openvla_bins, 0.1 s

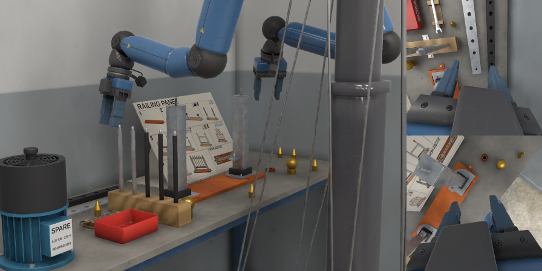R 202 -128 1913, -5 85 52, 99 -4 16, 56. L -264 -40 1706, -19 98 2, -60 -13 79, 54. Base. Camera 483, -1 -99 -17

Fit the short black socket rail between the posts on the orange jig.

128 128 128 128 128 128 151 116 137 133 127 119 127 147 128 128 128
